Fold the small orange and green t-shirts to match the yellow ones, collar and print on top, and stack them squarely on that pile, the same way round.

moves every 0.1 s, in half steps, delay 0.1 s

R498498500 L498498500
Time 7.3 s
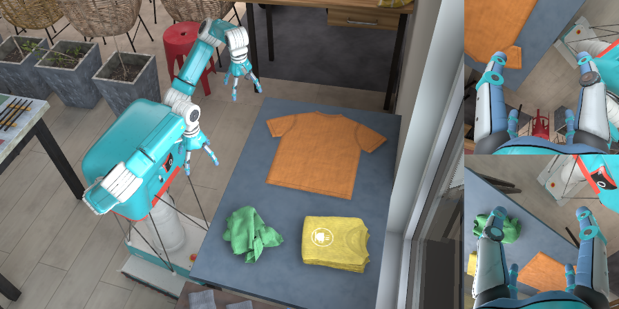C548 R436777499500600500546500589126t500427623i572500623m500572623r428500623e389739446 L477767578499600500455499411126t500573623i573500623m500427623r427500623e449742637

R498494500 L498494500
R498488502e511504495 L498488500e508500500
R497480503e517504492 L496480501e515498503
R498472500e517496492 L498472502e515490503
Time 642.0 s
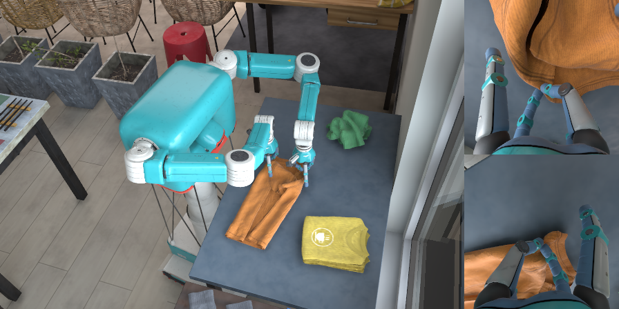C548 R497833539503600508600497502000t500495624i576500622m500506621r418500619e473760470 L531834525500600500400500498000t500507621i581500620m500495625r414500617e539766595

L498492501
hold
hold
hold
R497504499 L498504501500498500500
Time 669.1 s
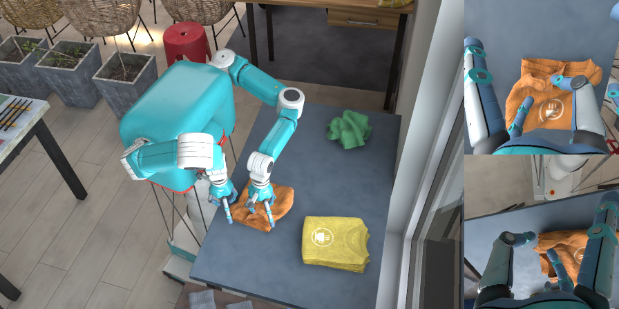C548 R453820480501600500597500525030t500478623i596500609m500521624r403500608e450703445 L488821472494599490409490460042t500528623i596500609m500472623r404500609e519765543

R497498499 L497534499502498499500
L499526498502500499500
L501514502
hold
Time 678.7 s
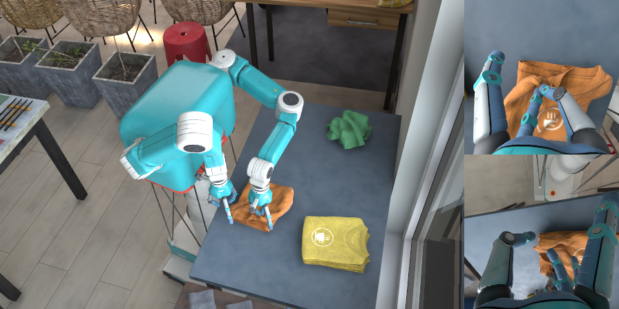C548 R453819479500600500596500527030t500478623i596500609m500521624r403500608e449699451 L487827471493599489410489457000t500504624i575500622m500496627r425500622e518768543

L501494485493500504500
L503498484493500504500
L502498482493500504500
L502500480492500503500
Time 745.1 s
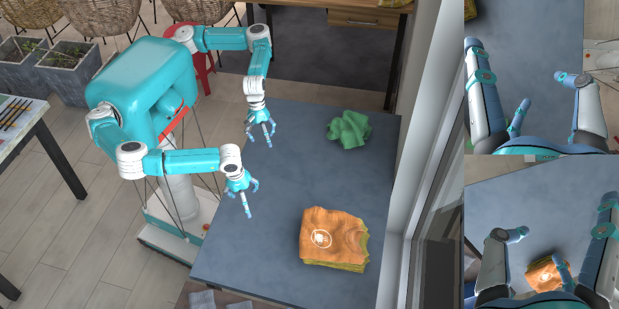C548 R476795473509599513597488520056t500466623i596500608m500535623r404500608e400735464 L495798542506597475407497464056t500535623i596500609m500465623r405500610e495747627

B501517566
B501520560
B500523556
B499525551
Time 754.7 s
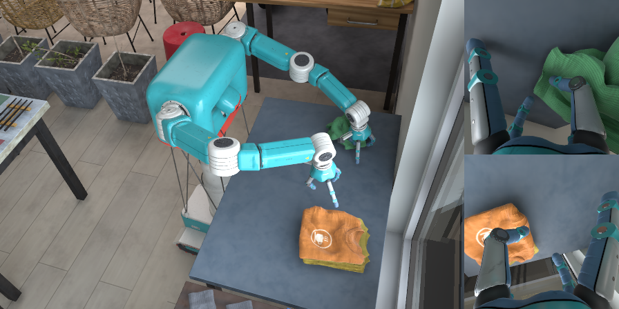C548 R540796474508599514596488526056t500466623i596500608m500535623r404500608e464735460 L592836556518597516406512533038t500525623i595500610m500473623r405500610e535768599

Lt500495500m500504500
Lt500495500m500505500
Lt500495500
Lt500495500m500505500
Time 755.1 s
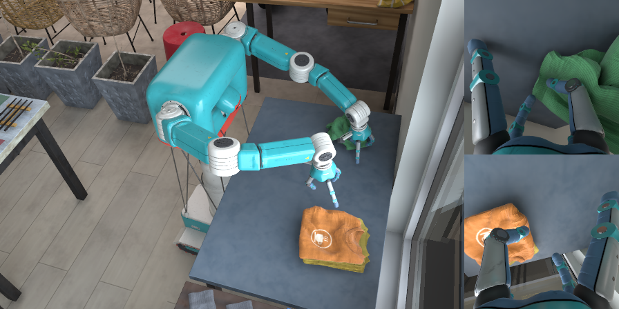C548 R540796474508599514596488526056t500466623i596500608m500535623r404500608e464735460 L592837556518597516406512533027t500519623i593500611m500478623r405500610e535768599

Lt500495500m500505500
Lt500495500m500505500
Lt500495500m500505500
Lt500495500m500505500
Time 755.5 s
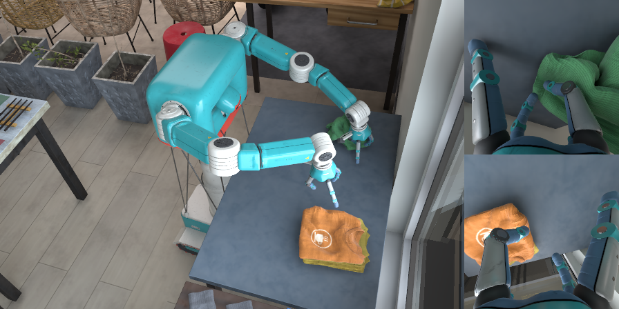C548 R540796474508599514596488526056t500466623i596500608m500535623r404500608e464735460 L592837556518597516406512533016t500513623i593500611m500483623r406500610e535768600

Lt500495500m500505500
Lt500494500m500505500
Lt500494500m500505500
Lt500494500m500506500
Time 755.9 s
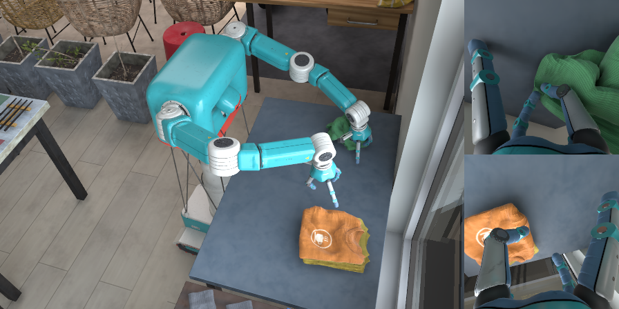C548 R540796474508599514596488526056t500466623i596500608m500535623r404500608e464735460 L592837556518597516406512533005t500507624i593500611m500488623r406500610e535768600

Lt500494499m500506499
Lm500507499
Lt500496498m500509500
Lt500485491i502500498m500520488r499500499
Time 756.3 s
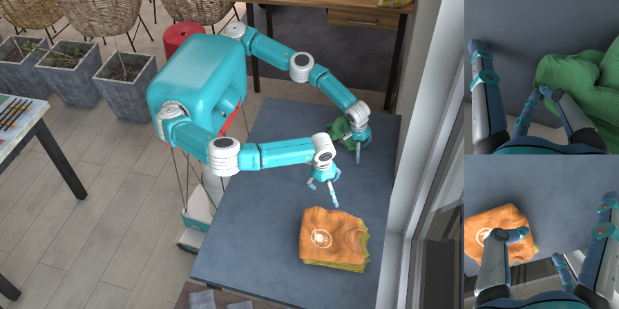C548 R540796474508599514596488526056t500466623i596500608m500535623r404500608e464735460 L592837556518597516406512533000t500504625i593500611m500490625r405500610e535768600

Lt500473480i499500500m500536469r502500501
Lt500468470i497500502m500542451r505500504
Lt500470472i496500503m500542453r506500505
Lt500473474i497500502m500543452r505500504
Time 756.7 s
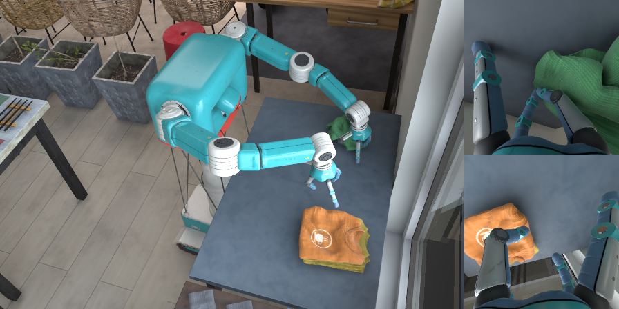C548 R540796474508599514596488526056t500466623i596500608m500535623r404500608e464735460 L592837556518597516406512533000t500496621i590500614m500492626r409500613e535768600

Lt500474475i498500502
Lt500475476i498500501r503500502
hold
Li498500501
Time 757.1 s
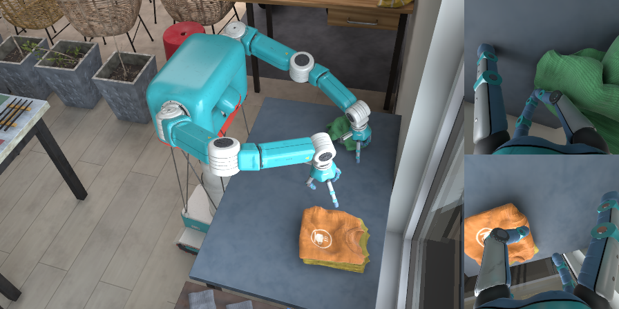C548 R540796474508599514596488526056t500466623i596500608m500535623r404500608e464735460 L592836555518597516406512533000t500495620i586500616m500491626r413500616e535768600

Li495500503r502500501
Li494500503r503500502
Li494500503r503500502
Li494500503r504500502
Li494500503r502500501
Li494500503r502500501
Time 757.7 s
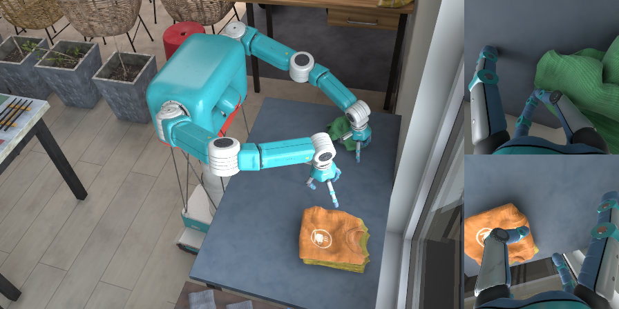C548 R540796474508599514596488526056t500466623i596500608m500535623r404500608e464735460 L592836555518597516406512533000t500495620i583500618m500491626r417500619e536768600

Lr503500502
hold
Li495500503
Lr501500500
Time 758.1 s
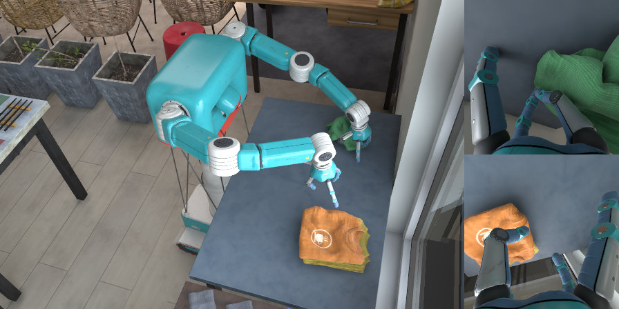C548 R540796474508599514596488526056t500466623i596500608m500535623r404500608e464735460 L592836555518597515406512533000t500495620i582500618m500491626r418500620e536768600

Li495500503
Li494500503
Lr503500501
Lr504500502
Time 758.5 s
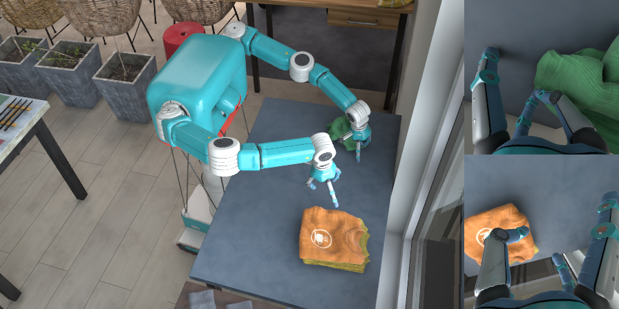C548 R540796474508599514596488526056t500466623i596500608m500535623r404500608e464735460 L592836555518597515406512533000t500495620i582500619m500491626r419500619e536768600

Li494500503r505500502
Lr504500502
hold
Li494500503
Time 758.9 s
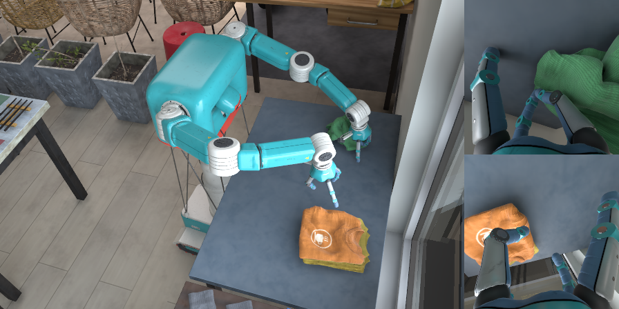C548 R540796474508599514596488526056t500466623i596500608m500535623r404500608e464735460 L592836555518597515406512533000t500495620i581500619m500491626r423500621e536768600

Lr502500501
hold
hold
hold
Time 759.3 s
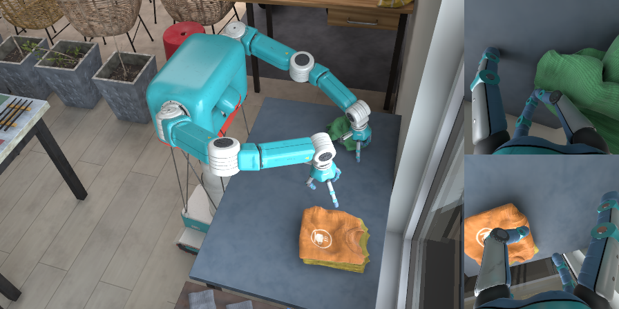C548 R540796474508599514596488526056t500466623i596500608m500535623r404500608e464735460 L592836555518597515406512533000t500495620i581500619m500491626r423500621e536768600

hold
hold
hold
hold
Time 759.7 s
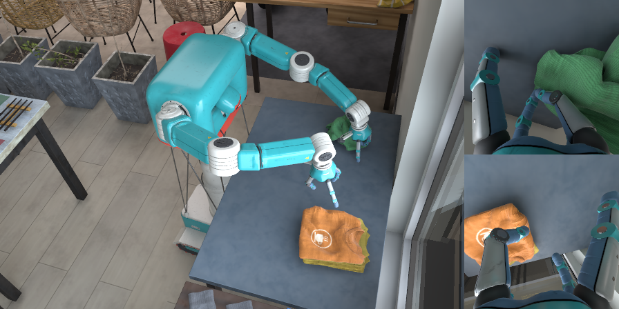C548 R540796474508599514596488526056t500466623i596500608m500535623r404500608e464735460 L592836555518597515406512533000t500495620i581500619m500491626r423500621e536768600

hold
hold
hold
hold
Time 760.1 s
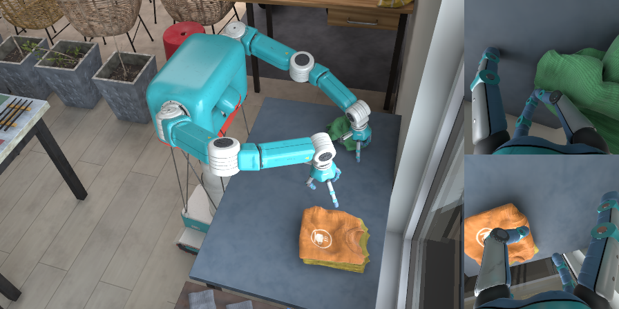C548 R540796474508599514596488526056t500466623i596500608m500535623r404500608e464735460 L592836555518597515406512533000t500495620i581500619m500491626r423500621e536768600

hold
hold
hold
hold
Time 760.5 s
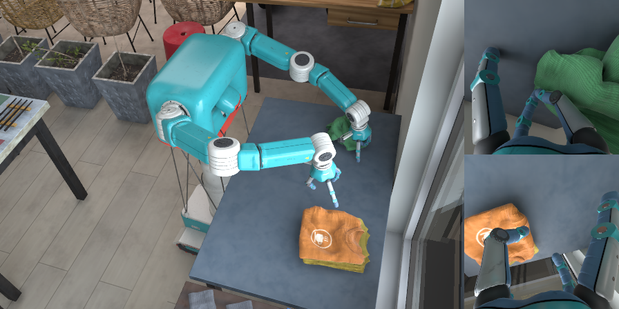C548 R540796474508599514596488526056t500466623i596500608m500535623r404500608e464735460 L592836555518597515406512533000t500495620i581500619m500491626r423500621e536768600

hold
hold
hold
hold
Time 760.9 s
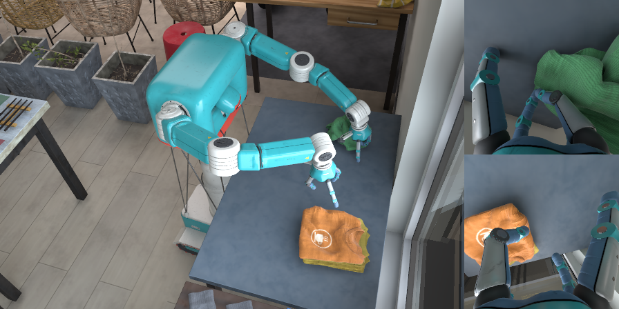C548 R540796474508599514596488526056t500466623i596500608m500535623r404500608e464735460 L592836555518597515406512533000t500495620i581500619m500491626r423500621e536768600

hold
hold
hold
hold
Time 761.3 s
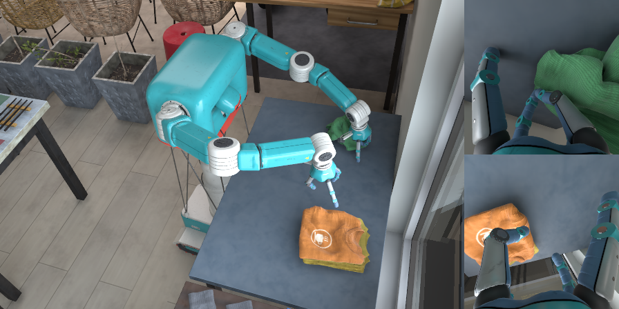C548 R540796474508599514596488526056t500466623i596500608m500535623r404500608e464735460 L592836555518597515406512533000t500495620i581500619m500491626r423500621e536768600

hold
hold
hold
hold
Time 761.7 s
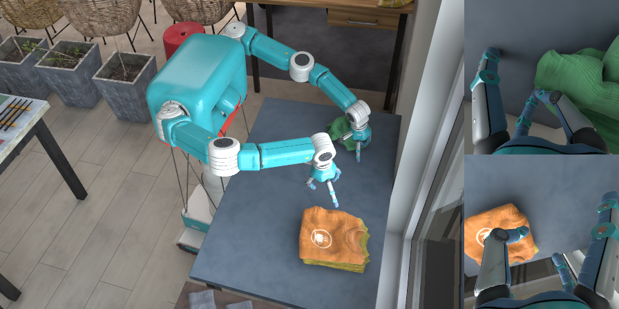C548 R540796474508599514596488526056t500466623i596500608m500535623r404500608e464735460 L592836555518597515406512533000t500495620i581500619m500491626r423500621e536768600

hold
hold
hold
hold
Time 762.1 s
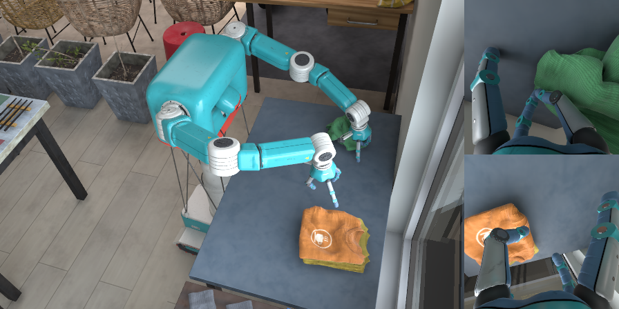C548 R540796474508599514596488526056t500466623i596500608m500535623r404500608e464735460 L592836555518597515406512533000t500495620i581500619m500491626r423500621e536768600

L497490503499500502500i496500502m500543453
L495480503493500506500t500485485i499500501m500535467r497500498
L493474504489500507500t500506498i510500494m500510488r488500493
L491474504487500507500t500529503i516500490m500485497r485500491
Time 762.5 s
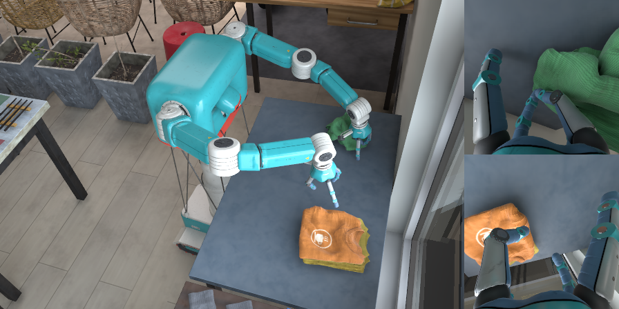C548 R540796474508599514596488526056t500466623i596500608m500535623r404500608e464735460 L592834556515598512406511533000t500496620i579500620m500491625r422500621e538767603

L491478504486500510500t500530504i515500489m500481499r485500490
L493484504486500512500t500523503r489500492
L495488503488500511500t500510501
L495492503492500508500i502500498
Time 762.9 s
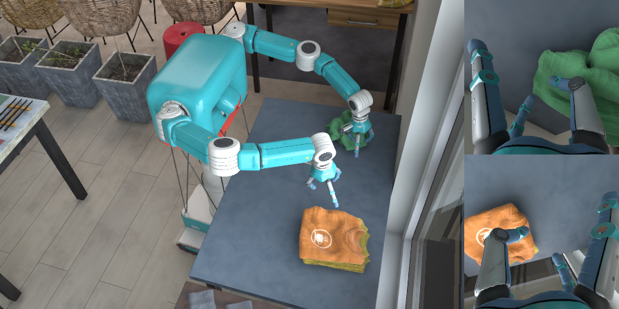C548 R540796474508599514596488526056t500466623i596500608m500535623r404500608e464735460 L590831556508600502405507532037t500525623i593500611m500475623r405500610e543764611

L497494503495500503500i502500498
Li502500498
Li502500498
Li504500496
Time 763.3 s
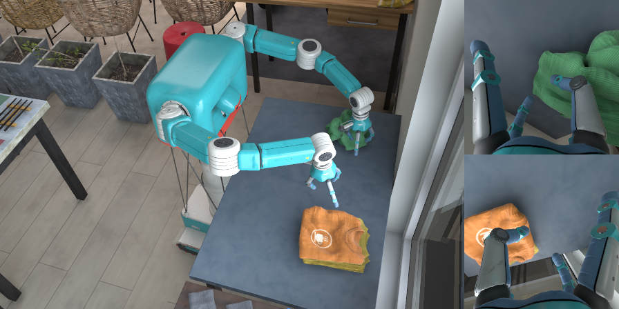C548 R540796474508599514596488526056t500466623i596500608m500535623r404500608e464735460 L590830556506600499405506532041t500527624i592500613m500472623r403500608e544764614

hold
hold
hold
hold
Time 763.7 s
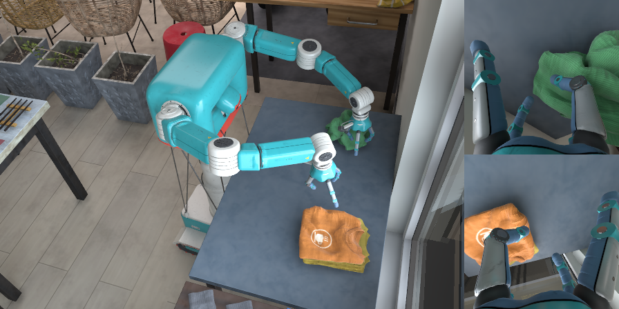C548 R540796474508599514596488526056t500466623i596500608m500535623r404500608e464735460 L590830556506600499405506532041t500527624i592500612m500472623r403500608e544764614

L505498503500494500500
L510498506500486500500
L517498508498478500500
L519500510498472500500
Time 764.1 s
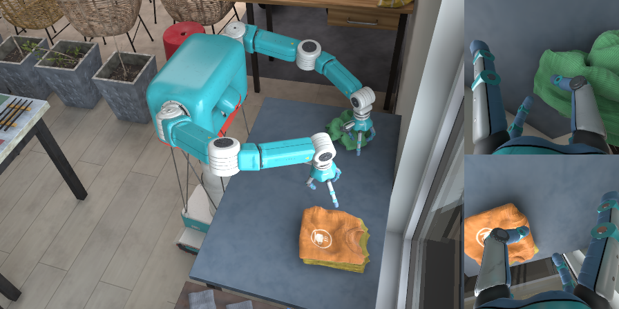C548 R540796474508599514596488526056t500466623i596500608m500535623r404500608e464735460 L591830557505600499403505525041t500527624i592500612m500472623r403500608e544764613

L517502510498470500500
L513504509500472500500
L510510508500476500500
L506520507498480500500
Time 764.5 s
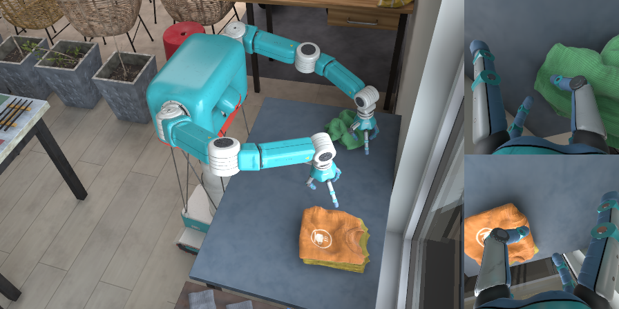C548 R540796474508599514596488526056t500466623i596500608m500535623r404500608e464735460 L595832559505600499400505504041t500527624i592500612m500472623r403500608e542765610

L501526504498486500500
L501524504500490500500
L500514502
L498504500r501500501
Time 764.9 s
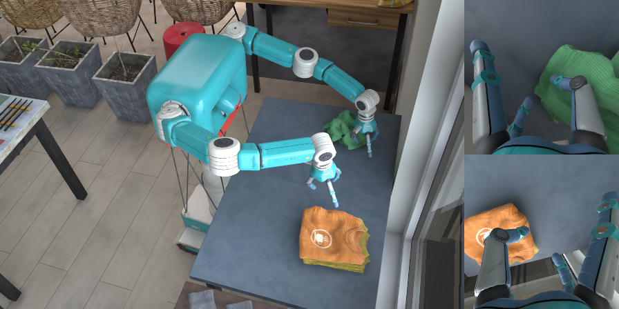C548 R540796474508599514596488526056t500466623i596500608m500535623r404500608e464735460 L596837560505600500400505495041t500527624i592500612m500472623r403500608e540768607

hold
Lr502500501
Lt500501499
L498500500r502500501
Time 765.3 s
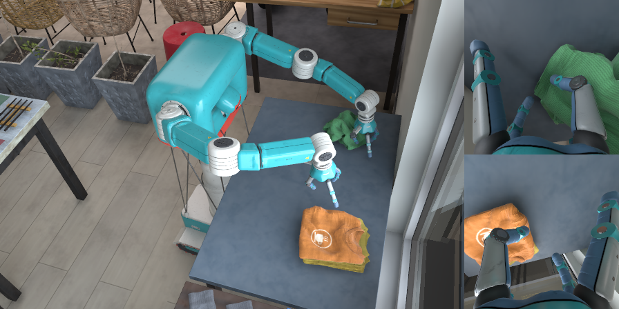C548 R540796474508599514596488526056t500466623i596500608m500535623r404500608e464735460 L596837560505600500400505495041t500527623i592500612m500472623r403500608e539769606

L498502500
L500502500t500501500r502500502
L500502500r503500503
L498502500t500501501
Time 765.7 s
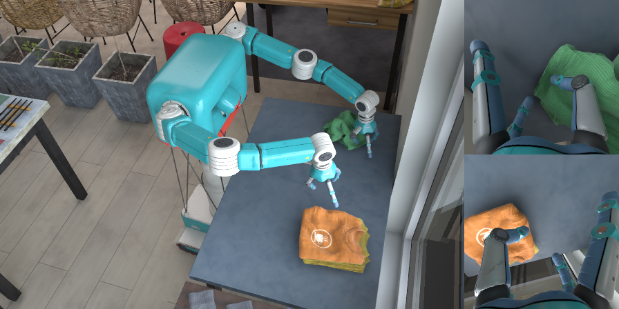C548 R540796474508599514596488526056t500466623i596500608m500535623r404500608e464735460 L596838560505600500400505495042t500527622i592500612m500472623r403500607e539769605

Lr503500503
L500504500
L500504500t500502501
hold
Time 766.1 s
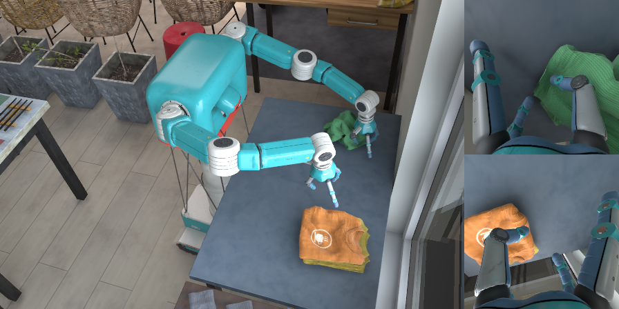C548 R540796474508599514596488526056t500466623i596500608m500535623r404500608e464735460 L596838560505600500400505495041t500527622i592500612m500472623r404500608e538769604

hold
hold
Lt500502502
hold
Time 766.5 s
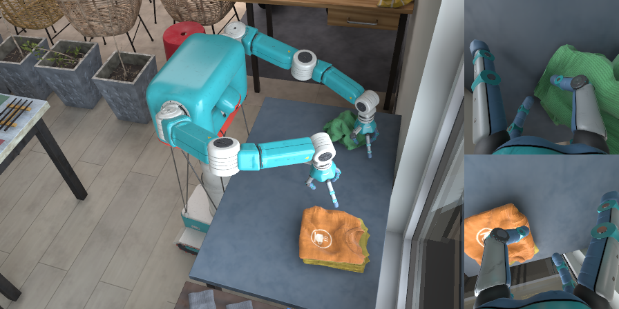C548 R540796474508599514596488526056t500466623i596500608m500535623r404500608e464735460 L596838560505600500400505495041t500527623i592500612m500472623r404500608e538769604

hold
Lt500503501
Lt500496501m500504500r501500501
Lt500495500m500505500
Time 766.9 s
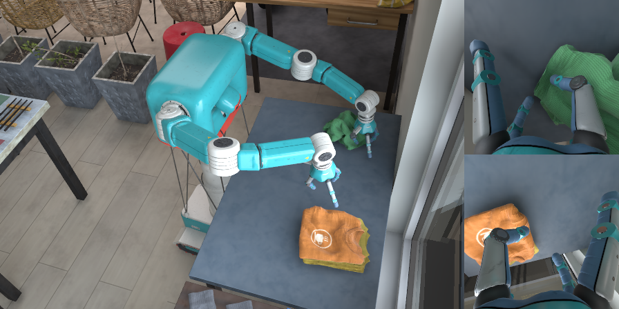C548 R540796474508599514596488526056t500466623i596500608m500535623r404500608e464735460 L596837560505600500400505495041t500527623i592500612m500472623r404500608e538769604

L498506500t500494500m500505500r500500501
L498506500t500494500m500505500
L498504500t500495500m500505500
L499504502t500495500m500505500
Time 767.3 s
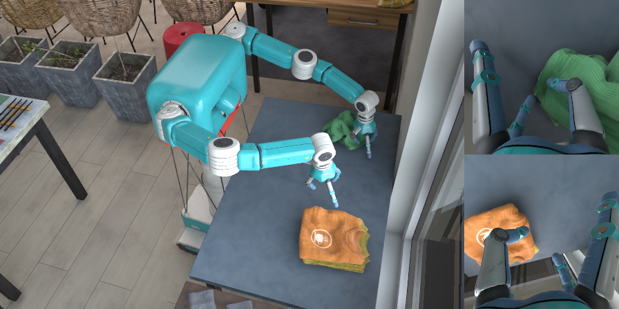C548 R540796474508599514596488526056t500466623i596500608m500535623r404500608e464735460 L595838559504600500400504495028t500519623i592500612m500478623r403500608e539769605

L499504502t500495500m500506500
L498504500t500496500m500506500
L496504501t500496501m500506500
Lt500496501m500506500
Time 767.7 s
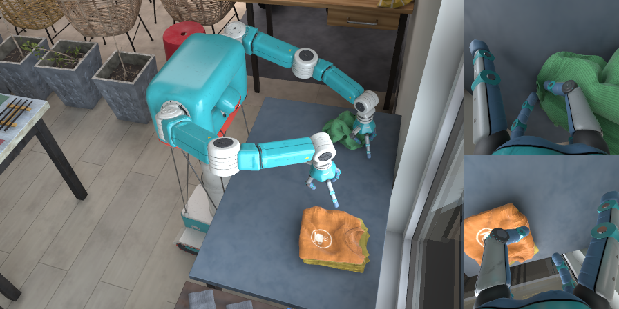C548 R540796474508599514596488526056t500466623i596500608m500535623r404500608e464735460 L595838559505600500400505495016t500513623i592500612m500484624r403500608e540769606

L499504502t500496500m500506499
Lt500495500m500507499
Lt500496500m500506499
Lt500496501m500506500
